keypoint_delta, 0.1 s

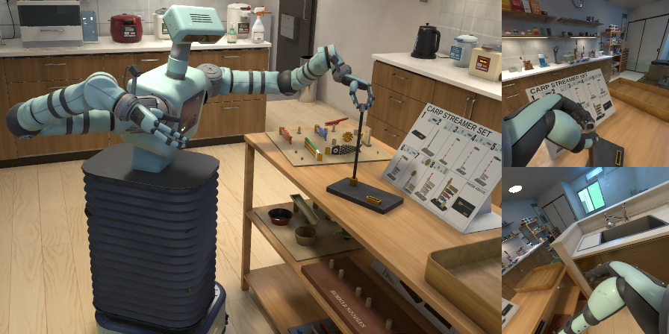R -150 389 1128, 85 39 35, 28 21 -94, 81, tips 13 -10 103, 18 89 104, 3 90 105. L 364 437 1560, 3 75 -66, -100 0 -4, 13, tips 13 -26 104, 20 -51 105, 6 -53 105. Base. Camera 732, 1 39 92, 100 -3 0

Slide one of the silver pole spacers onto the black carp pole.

R500500500 L500526500512499501487499500t501494498i499503499m500503499 B500500500
